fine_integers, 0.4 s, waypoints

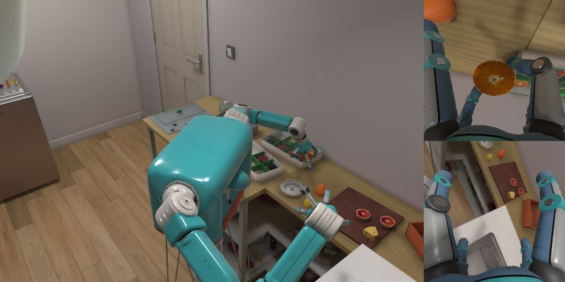R 426 -96 410, -5 77 -64, 100 3 -4, 126, tips 0 -73 123, 72 0 123, 0 72 123, -72 0 123. L 289 582 136, 26 27 -93, -87 -34 -34, 50, tips 0 31 123, 86 0 117, 0 -33 123, -88 0 115. Base. Camera 442 -915 1172, -34 77 -54, 92 39 -3
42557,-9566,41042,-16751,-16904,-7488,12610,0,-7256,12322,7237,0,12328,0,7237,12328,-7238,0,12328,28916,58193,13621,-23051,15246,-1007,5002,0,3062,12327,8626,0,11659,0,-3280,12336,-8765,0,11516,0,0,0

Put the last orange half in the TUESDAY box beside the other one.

42543,-9576,41042,-16759,-16906,-7502,12610,0,-7253,12323,7235,0,12329,0,7235,12329,-7235,0,12329,18031,60696,13229,-26780,10108,-2086,3546,0,2569,12195,8999,0,11326,0,-2575,12190,-8734,0,11537,9,0,-3
